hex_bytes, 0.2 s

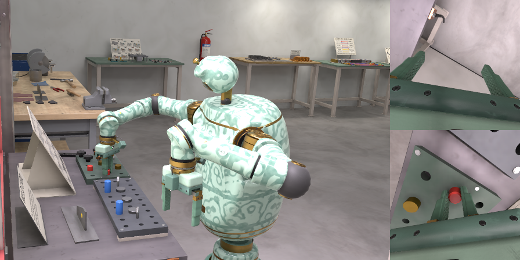R -323 687 1929, 1 100 -1, -41 0 -91, 23. L -6 533 1198, 1 100 0, 66 0 -75, 110. Base. Camera 728, 1 25 97, 100 -6 0

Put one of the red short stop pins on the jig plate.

80F80A732800800800FFD800800800800800800000800800800
